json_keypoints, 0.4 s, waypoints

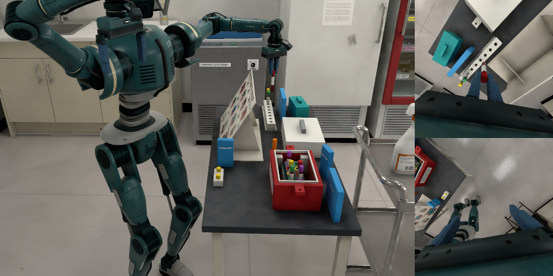R 345 -335 571, 0 0 -100, 0 -100 0, 110. L 240 630 268, 0 1 -100, -43 -90 0, 15. Base. Camera 1162 -1008 880, -56 69 -46, 78 62 -2
{"right": {"points": [344.7, -335.1, 690.6, 344.7, -270.1, 570.6, 344.6, -400.1, 570.6]}, "left": {"points": [240.6, 629.3, 387.7, 232.7, 614.4, 267.6, 247.5, 645.8, 267.8]}, "base": [0.0, 0.0, 0.000]}

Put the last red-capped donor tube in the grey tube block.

{"right": {"points": [344.8, -334.9, 690.5, 344.9, -269.8, 570.5, 344.8, -399.8, 570.5]}, "left": {"points": [334.4, 507.0, 394.4, 328.5, 494.1, 274.3, 340.9, 520.4, 274.4]}}
